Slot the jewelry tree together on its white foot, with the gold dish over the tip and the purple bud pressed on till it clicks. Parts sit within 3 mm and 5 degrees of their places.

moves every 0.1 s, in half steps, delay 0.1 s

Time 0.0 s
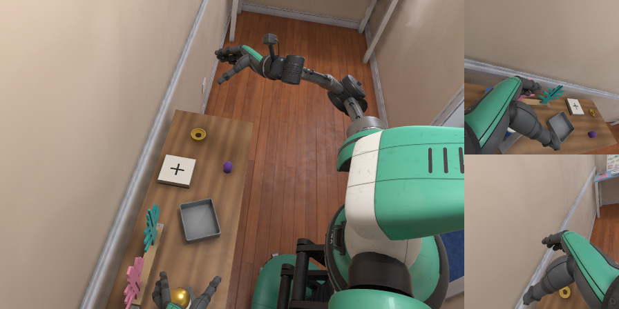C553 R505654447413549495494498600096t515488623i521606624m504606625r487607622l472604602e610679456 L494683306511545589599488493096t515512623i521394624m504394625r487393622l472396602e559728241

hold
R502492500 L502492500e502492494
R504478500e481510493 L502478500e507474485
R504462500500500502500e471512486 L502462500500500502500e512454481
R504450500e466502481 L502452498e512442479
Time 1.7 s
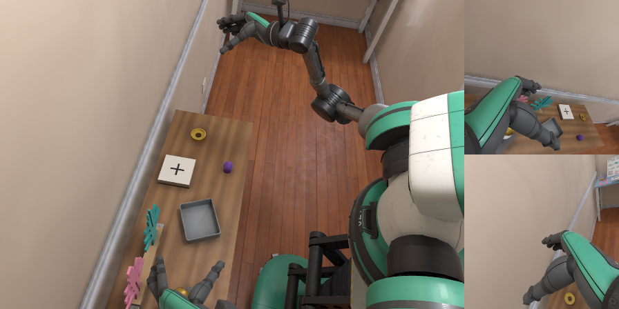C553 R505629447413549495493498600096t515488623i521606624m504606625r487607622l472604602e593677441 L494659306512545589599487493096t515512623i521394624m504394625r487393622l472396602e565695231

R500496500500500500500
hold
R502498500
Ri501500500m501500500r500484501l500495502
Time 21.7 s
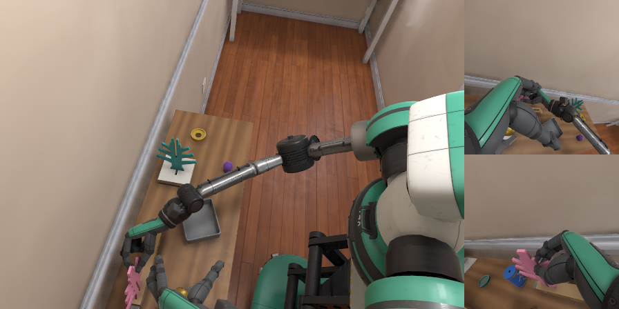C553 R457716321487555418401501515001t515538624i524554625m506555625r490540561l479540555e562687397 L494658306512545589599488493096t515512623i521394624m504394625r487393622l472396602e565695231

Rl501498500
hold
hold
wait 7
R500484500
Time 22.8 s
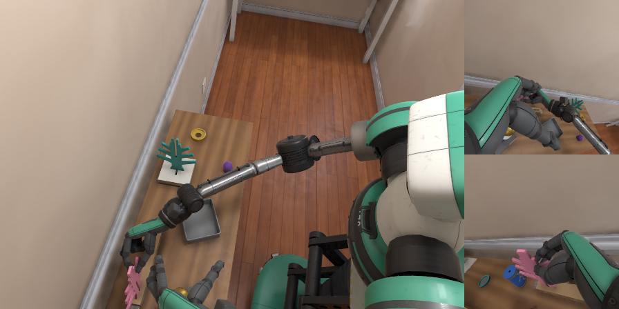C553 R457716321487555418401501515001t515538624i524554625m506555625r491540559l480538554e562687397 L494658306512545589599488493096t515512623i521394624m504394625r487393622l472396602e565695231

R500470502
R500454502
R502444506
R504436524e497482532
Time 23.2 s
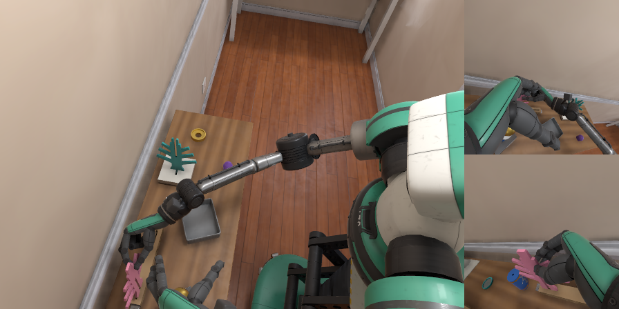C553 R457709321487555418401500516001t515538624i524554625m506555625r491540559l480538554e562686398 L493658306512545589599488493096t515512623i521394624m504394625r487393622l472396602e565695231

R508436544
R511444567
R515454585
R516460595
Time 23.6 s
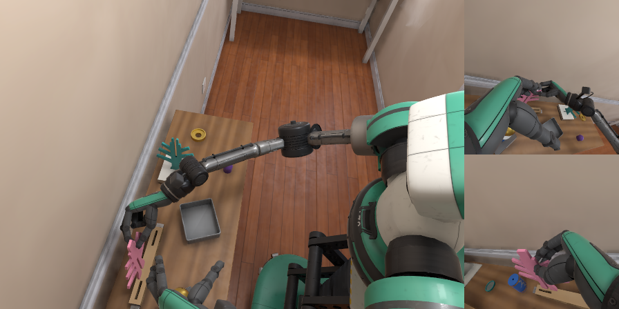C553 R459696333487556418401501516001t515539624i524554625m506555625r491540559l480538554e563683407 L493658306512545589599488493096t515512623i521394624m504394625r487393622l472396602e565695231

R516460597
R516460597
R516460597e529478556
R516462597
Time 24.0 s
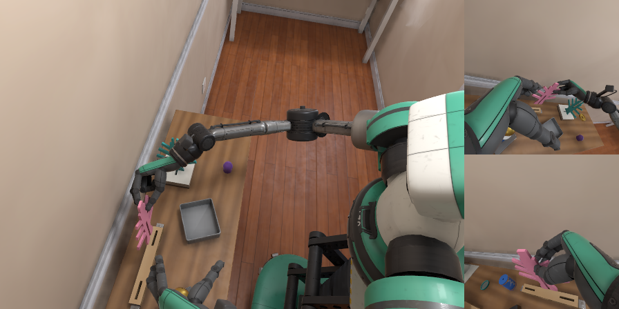C553 R462688354487555418401500516001t515539624i524554625m506555625r491540559l480538554e569681420 L494658306512545589599488493096t515512623i521394624m504394625r487393622l472396602e565695231

R516460597
R516460595
R516458595
R516460595
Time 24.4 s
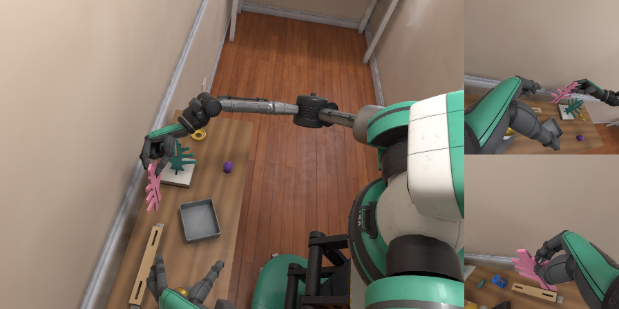C553 R466679375487555418401500516001t515539624i524554625m506555625r491540559l480538554e575676430 L494658306512545589599488493096t515512623i521394624m504394625r487393622l472396602e565695231

R516460595
R514460597
R516460597
R516462595
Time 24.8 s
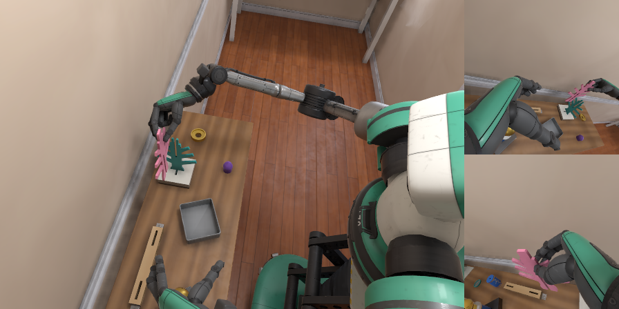C553 R469670396487555418401500516001t515539624i524554625m506555625r491540559l480538554e580672436 L494658306512545589599488493096t515512623i521394624m504394625r487393622l472396602e565695231

R515462591e510470521
R513464585
R512470575
R511486563
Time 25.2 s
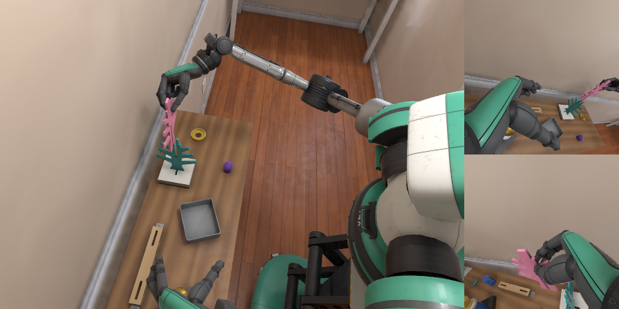C553 R473663415487555417401501515001t515539624i524554625m506555625r491540559l480538554e582666441 L494658306512545589599488493096t515512623i521394624m504394625r487393622l472396602e565696231

R508502550
R504516530
R501522512
R500516502
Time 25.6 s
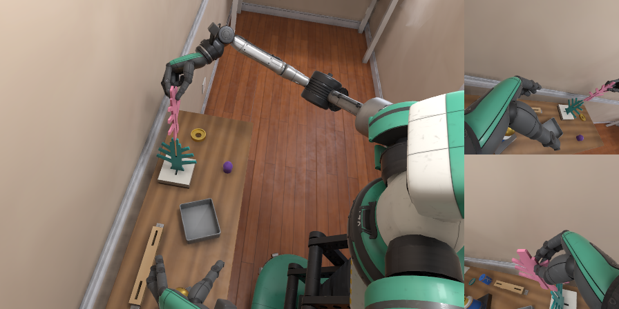C553 R474664424487555417401501515001t515539624i524554625m506555625r491540559l480538554e582665441 L494658306512545589599488493096t515512623i521394624m504394625r487393622l472396602e565695231

R500504500500502500500
hold
hold
R500500500
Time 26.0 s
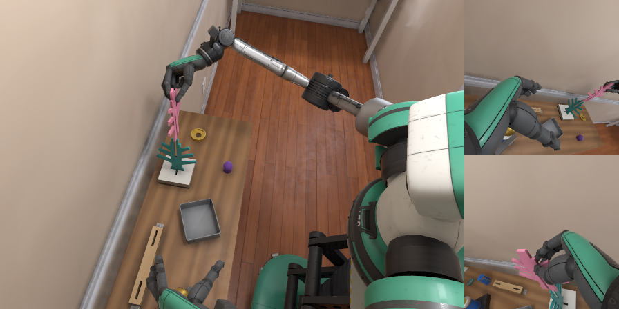C553 R474665424487555418401501516001t515539624i524554625m506555625r491540559l480538554e583666441 L494658306512545589599488493096t515512623i521394624m504394625r487393622l472396602e565695231

R500502498502502500500
R500504498502504502500
R500506498500504504500
R500508498500504502500
R500508498
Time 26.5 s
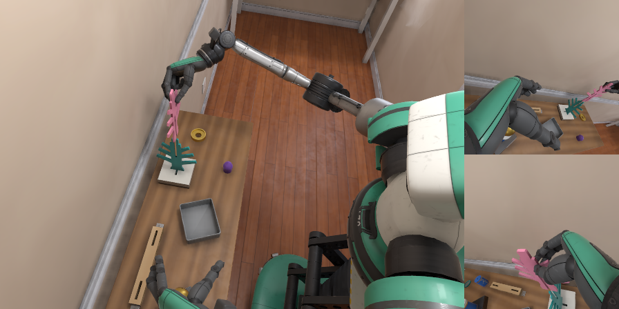C553 R474666424484556418402499518001t515539624i524554625m506555625r491540559l480538554e584667442 L493658306512545589599488493096t515512623i521394624m504394625r487393622l472396602e565695231

R500510500
R500510500
R500508500
R500508500
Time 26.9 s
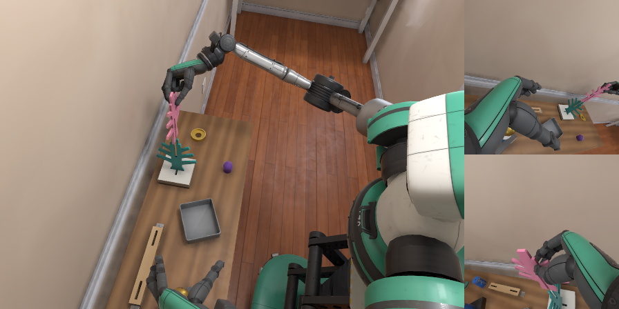C553 R474668424483556419402499519001t515539624i524554625m506555625r491540559l480538554e585668442 L493658306512545589599488493096t515512623i521394624m504394625r487393622l472396602e565695231

R500506500
hold
R502500500
hold
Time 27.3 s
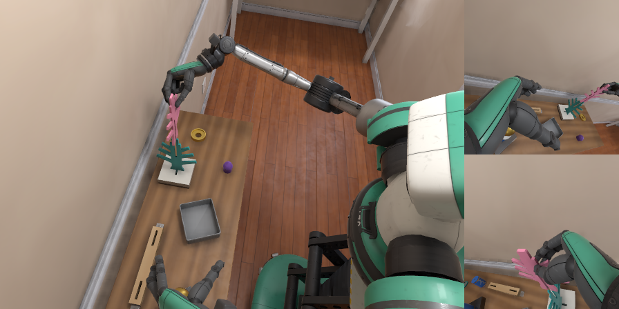C553 R474670424483556419402499519001t515539624i524554625m506555625r491540559l480538554e585668442 L494658306512545589599488493096t515512623i521394624m504394625r487393622l472396602e565695231

hold
hold
R500508500498500502500
R500518502
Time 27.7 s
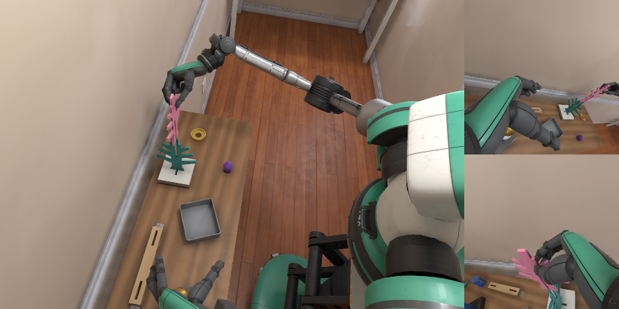C553 R474670424483556419402499519001t515539624i524554625m506555625r491540559l480538554e585668442 L494658306512545589599488493096t515512623i521394624m504394625r487393622l472396602e565695231

R500526502
R500528500
R500532500
R500536500
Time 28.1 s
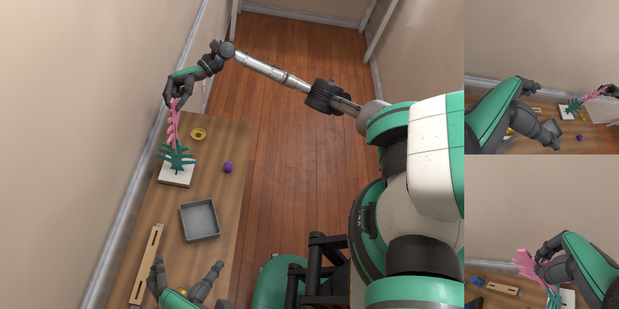C553 R474675424483555418402498519001t515539624i524554625m506555625r491540559l480538554e586671441 L494658306512545589599488493096t515512623i521394624m504394625r487393622l472396602e565695231

R500540500
R500542500
R500542500
R500542500
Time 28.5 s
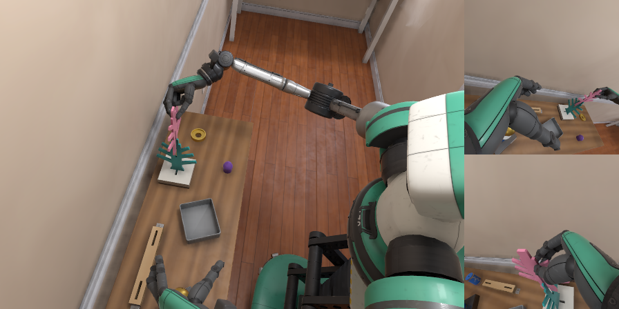C553 R474683424483555418402498519001t515539624i524554625m506555625r491540559l480538554e586674440 L494658306512545589599488493096t515512623i521394624m504394625r487393622l472396602e565695231

R500540500
R500536500
R500530498e502506498
R500526498e502504498
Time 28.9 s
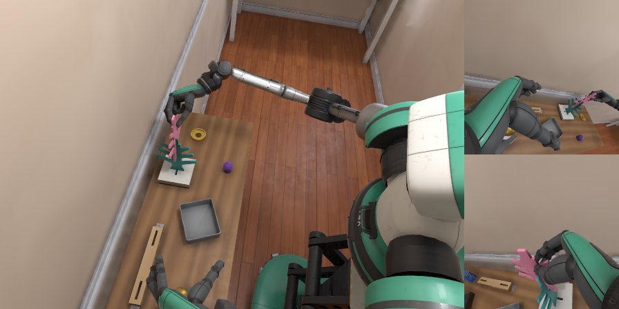C553 R474692424483555418402498519001t515539624i524554625m506555625r491540559l480538554e587677438 L494658306512545589599488493096t515512623i521394624m504394625r487393622l472396602e565695231

R500522500e500504496
R502520500
R502512500
hold
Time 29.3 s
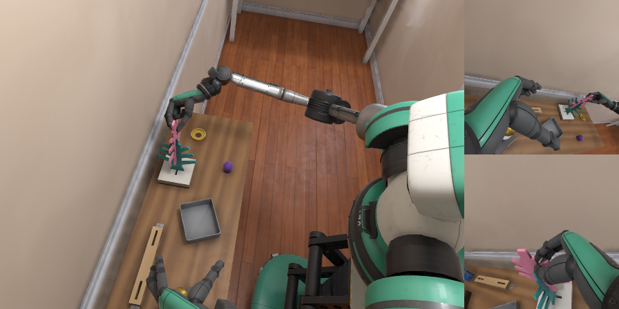C553 R474697424483555418402498519001t515539624i524554625m506555625r491540559l480538554e587678438 L494658306512545589599488493096t515512623i521394624m504394625r487393622l472396602e565695231

hold
hold
hold
R500498500
hold
R500498500
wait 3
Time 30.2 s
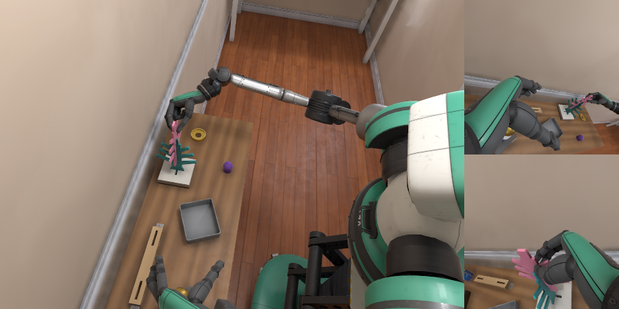C553 R474698424483555418402498519001t515539624i524554625m506555625r491540559l480538554e587678437 L494658306512545589599488493096t515512623i521394624m504394625r487393622l472396602e565695231

R500506500
R502516500
R502522500
R500524500
R500526500
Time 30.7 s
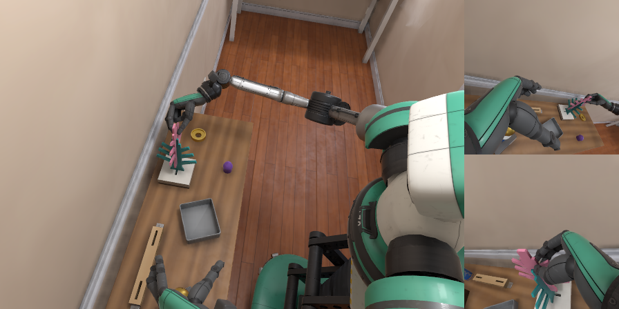C553 R474701424483555418402498519001t515539624i524554625m506555625r491540559l480538554e587679437 L494658306512545589599488493096t515512623i521394624m504394625r487393622l472396602e565695231

R500528500500498500500
R500524500
R500520500
R502518498
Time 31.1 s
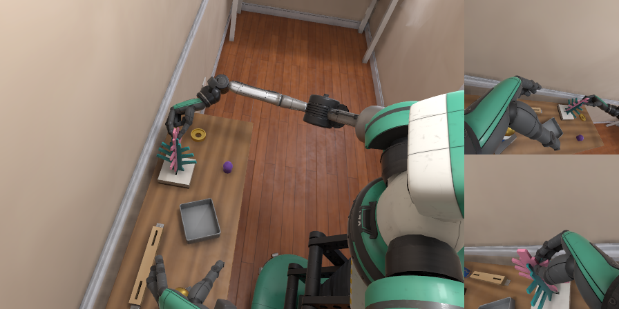C553 R474706424484555418402498518001t515539624i524554625m506555625r491540559l480538554e586681435 L494658306512545589599488493096t515512623i521394624m504394625r487393622l472396602e565695231

R500514500
hold
R500500500
hold
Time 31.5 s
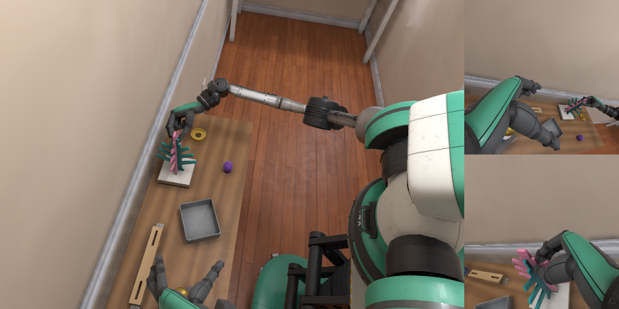C553 R474710424484555418402498518001t515539624i524554625m506555625r491540559l480538554e585682434 L494658306512545589599488493096t515512623i521394624m504394625r487393622l472396602e565695231

hold
hold
R500502500
R500506500502502500500
R502508500
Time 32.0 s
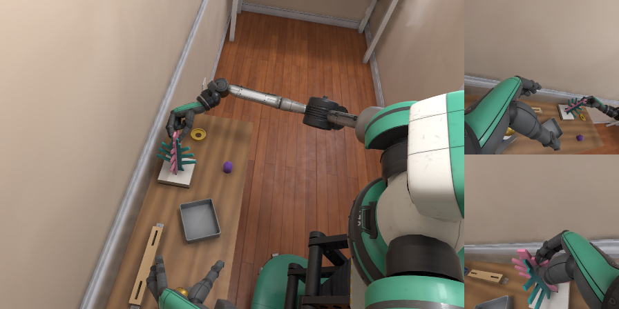C553 R474710424484555418402498519001t515539624i524554625m506555625r491540559l480538554e585682434 L494658306512545589599488493096t515512623i521394624m504394625r487393622l472396602e565695231

R502510500
R500510500
R500512500
R500510500
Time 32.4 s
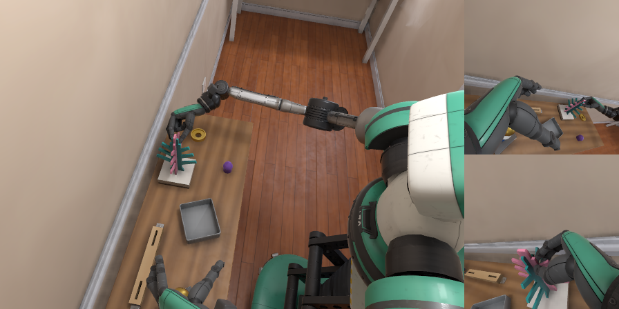C553 R474712424483556419402498519001t515539624i524554625m506555625r491540559l480538554e586683434 L494658306512545589599488493096t515512623i521394624m504394625r487393622l472396602e565695231

R500510500
R500510500
R500508500
hold
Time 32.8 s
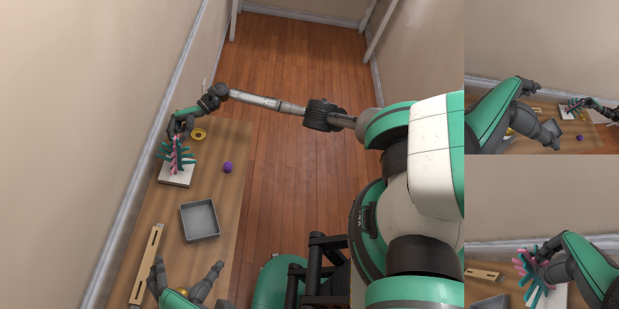C553 R474715424483556419402498519001t515539624i524554625m506555625r491540559l480538554e585683433 L494658306512545589599488493096t515512623i521394624m504394625r487393622l472396602e565695231

R502500500
R502500500
hold
hold
hold
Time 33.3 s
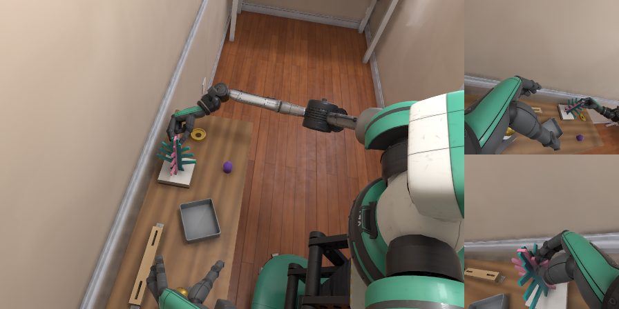C553 R474715424483556419402498519001t515539624i524554625m506555625r491540559l480538554e585683433 L494658306512545589599488493096t515512623i521394624m504394625r487393622l472396602e565695231

hold
R500502498
hold
hold
R500500500
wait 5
Rt501511496i499494498m500495497l499500500
R500498502t500504499i500498499m500498499l499500500
Rt500499500i500501500m500501500l501500500
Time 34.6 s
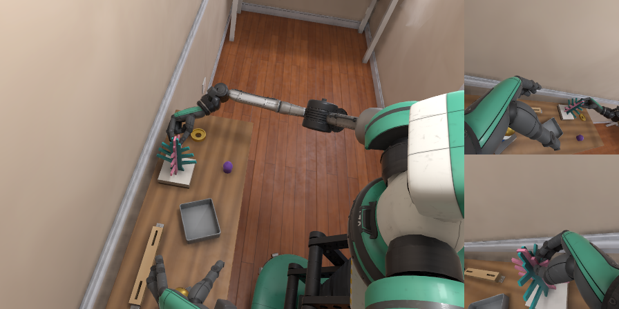C553 R474715424483556419402498519001t515538624i525555625m506555625r491540558l479538554e585683433 L494658306512545589599488493096t515512623i521394624m504394625r487393622l472396602e565695231

R500496506t500499500l501500500
R503490514t500498500i500502500m500502500
R506482524t500498500i500503500m500502500
R509474535t500495500i500506500m500506500r500500501l500500501
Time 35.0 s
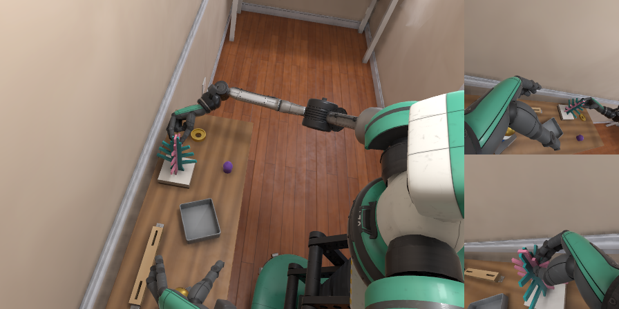C553 R474714426483556419402498519006t515536624i525557625m506557625r491540558l479538554e585683433 L493658306512545589599488493096t515512623i521394624m504394625r487393622l472396602e565695231

R516468545t500489500i499511500m500511500r500500503l500500502
R536472549500506500500t500485500i499515500m500515500r500499504l500501504
R560482545500514498500t500482500i499517500m500517500
R583498533502522498500t500482500i500518500m500518500r500500502l500501503
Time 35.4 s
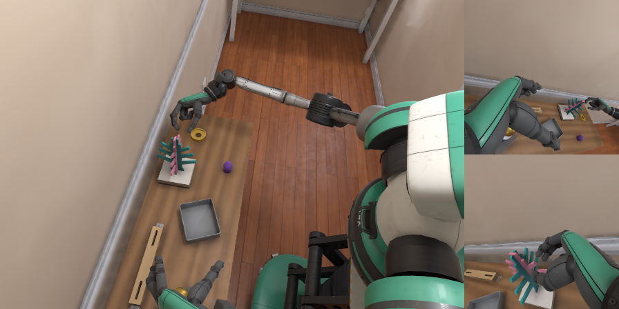C553 R480708435480556419403499523032t515523624i524571625m506571625r491540562l479538557e588680437 L493658306512545589599488493096t515512623i521394624m504394625r487393622l472396602e565695231

R594512520502528498500t500482500i500518500m500518500r500500502
R589520513502532498500t500482500i500517500m500517500e635474537
R577522514500534496500t500486500i500513500m500513500r500500502
R560524517500534496500t500492500
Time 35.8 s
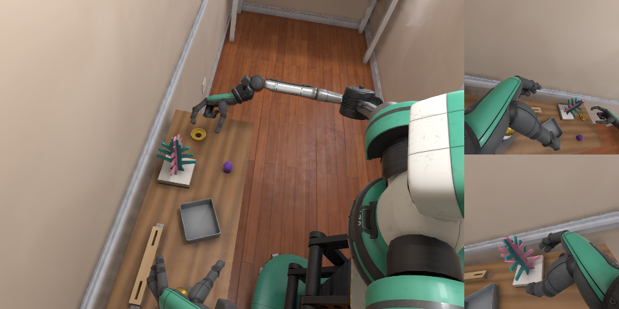C553 R498711441464558427410499544078t515500625i524594626m506593625r491539564l479539559e616679446 L494658306512545589599488493096t515512623i521394624m504394625r487393622l472396602e565695232

R542524521502534496500
R528522520502530496500r499501501
R518520519502528496500
R511518517502524498500
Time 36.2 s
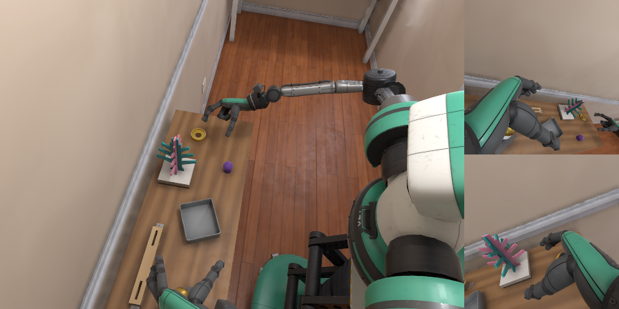C553 R506716446449560439424502565088t515495625i524598625m506598625r490540566l479539559e630665451 L494658306512545589599488493096t515512623i521394624m504394625r487393622l472396602e565695231

R505512514500518498500
R501512510500516498500e507522493
R497510512500518498500e511538487
R495510516502520500500e514558479
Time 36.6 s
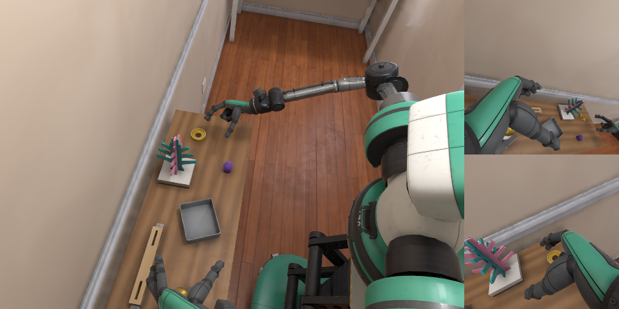C553 R507719449442562447434502575088t515495625i524598625m506598625r490540566l479539559e630660452 L494658306512545589599488493096t515512623i521394624m504394625r487393622l472396602e565695231

R496516524502528498500e517584464
R495522533504534496500
R491522535504536496500
R491524533504538498500
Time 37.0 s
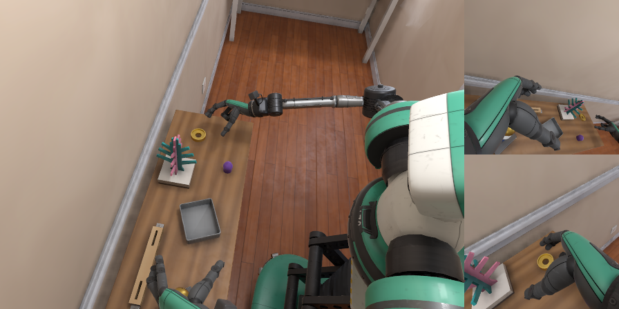C553 R505723455433564461451502587088t515495625i524598625m506598625r490540566l479539559e633676445 L494658306512545589599488493096t515512623i521394624m504394625r487393622l472396602e565695231

R490524531504538498500
R488526529502536496500
R482532526502532496500
R477540518502526498500
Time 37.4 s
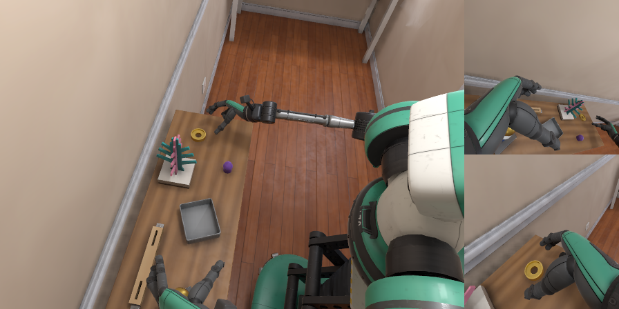C553 R503729462427566481476501597088t515495625i524598625m506598625r490540566l479539559e629693434 L494658306512545589599488493096t515512623i521394624m504394625r487393622l472396602e565695232

R475544510502518498500
R474544502502510498500e462522475
R478536498
R486524497
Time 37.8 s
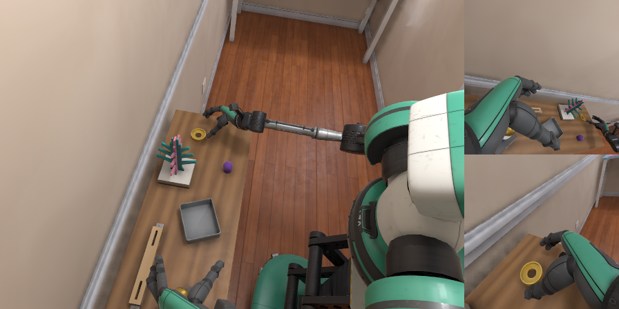C553 R498738464426567490487500599088t515495625i524598625m506598625r490540566l479539559e620701426 L493658306512545589599488493096t515512623i521394624m504394625r487393622l472396602e565695231

R494512498
hold
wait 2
Ri499501500m500498500
Rt500498500i497503500m499479496
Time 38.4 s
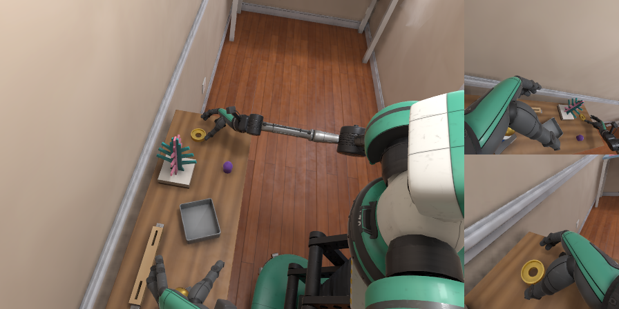C553 R496740464426567490487500599088t515495625i524598625m506598625r490540566l479539559e618702424 L494658306512545589599488493096t515512623i521394624m504394625r487393622l472396602e565695231

Rt500495499i494505499m498459481
Rt500494498i493505498m500453459
Rt500495499m501469456
Ri497502499
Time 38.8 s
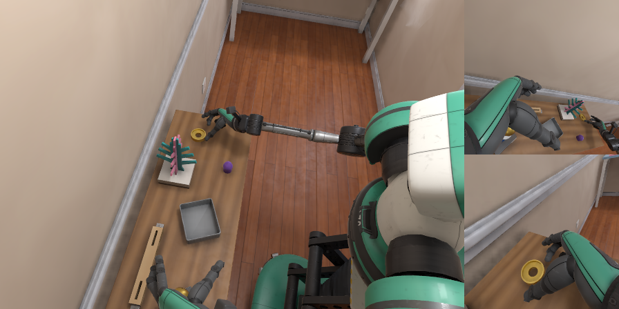C553 R496740464426567490487500599074t515491624i518603624m505555604r490540566l479539559e618702424 L494658306512545589599488493096t515512623i521394624m504394625r487393622l472396602e565695231

hold
Rm500500497
hold
Rm500500499
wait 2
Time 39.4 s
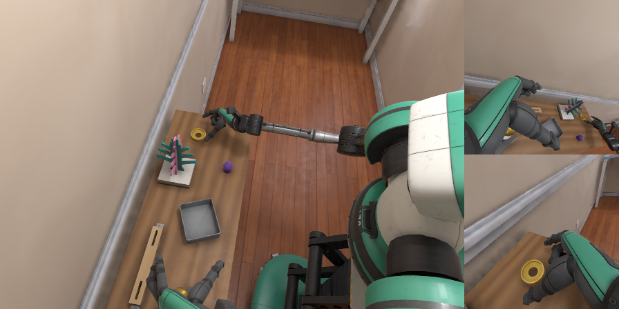C553 R496740464426567490487500599072t515488623i515605623m506544574r490540566l479539559e618702424 L494658306512545589599488493096t515512623i521394624m504394625r487393622l472396602e565695231

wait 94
R492514499t500508501i500490502
R484530495t500514501i500489502
R477536494t500513501i500491501
R478534496t500506500i500494500
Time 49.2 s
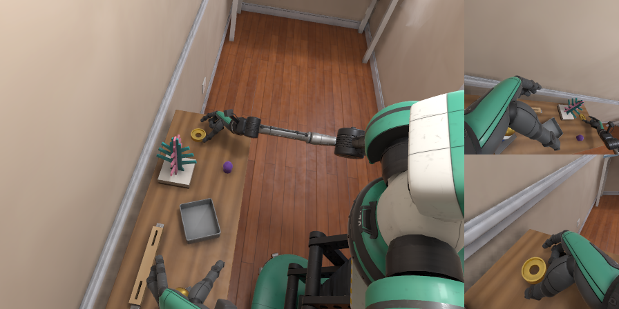C553 R494745464426567490486500599056t515498624i515596625m506544574r490540566l479539559e615703423 L494658306512545589599488493096t515512623i521394624m504394625r487393622l472396602e565695231

R482530497t500503500i500497500
R486522497t500508501i500493501m500500499r500500499l500500499
R492510499t500501500i500498500m501500500r501500500l500500501
Rm501500500l500500501
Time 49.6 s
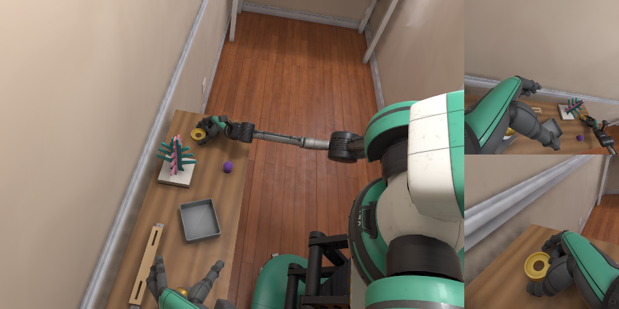C553 R490750463426567490486500599045t515506625i515589626m506544574r490540565l478539559e610705420 L494658306512545589599488493096t515512623i521394624m504394625r487393622l472396602e565695231

Rm500500501r500500501
Ri500501500m499500500
Rt500503500i500497500
Rt500505500i500495500
Rt500505500i500495500
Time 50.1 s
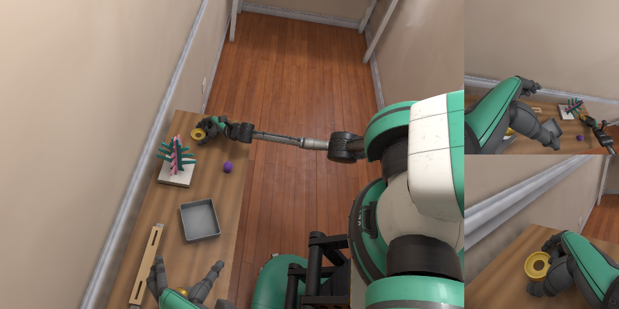C553 R490750463426567490487500599046t515505624i515588625m506544574r490540566l478539560e609705419 L494658306512545589599488493096t515512623i521394624m504394625r487393622l472396602e565695231

Rt500505500i500495500
Rt500504500i500495500
Rt500504500i500495500
Rt500504500i500495500
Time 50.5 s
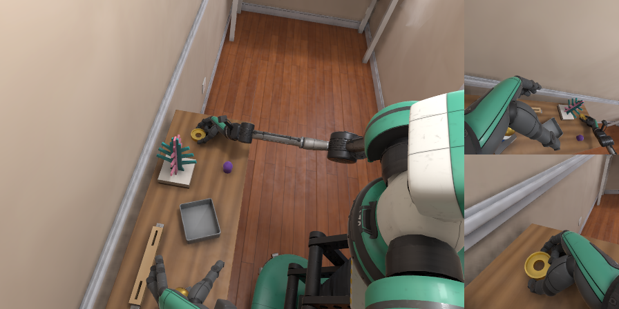C553 R490750463426567490487500599037t515511624i515582625m506544574r490540566l478539560e609705419 L494658306512545589599488493096t515512623i521394624m504394625r487393622l472396602e565695231

Rt500499500i499500500
Rt500503500i500496500r500500499l501500499
Rt500509499i501491499m500500497r500500497l501500497
Rt501513499i502487499
Rm501500497r500500497l501500497
Rt501514499i501486499m501500497r500500497l501500497
